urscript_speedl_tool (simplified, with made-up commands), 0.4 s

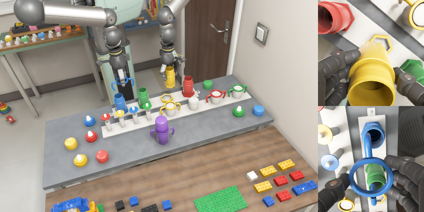R -237 712 974, 0 100 0, -29 0 96, 54, tips 0 -36 144, 23 26 146, 0 36 147, -23 27 146. L -1 761 1060, 0 100 0, -65 1 -76, 49, tips 0 35 144, 23 -22 145, 0 -32 147, -23 -22 145. Base. Camera 933, -5 68 73, 100 7 0

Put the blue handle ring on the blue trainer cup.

right: speedl(in_tool([0.077, 0.025, 0.161, -0.01, 0.00, -0.02]), a=5)
right: rq_move(176)
right: set_thumb([0.000, 0.000, 0.000])
right: set_index([0.000, 0.000, 0.000])
right: set_middle([0.000, 0.000, 0.000])
right: set_ring([0.000, 0.000, 0.000])
left: speedl(in_tool([-0.025, 0.045, 0.140, 0.00, -0.01, 0.02]), a=5)
left: rq_move(186)
left: set_thumb([0.000, 0.000, 0.000])
left: set_index([0.000, 0.000, 0.000])
left: set_middle([0.000, 0.000, 0.000])
left: set_ring([0.000, 0.000, 0.000])
set_base([0.000, 0.000, 0.000])
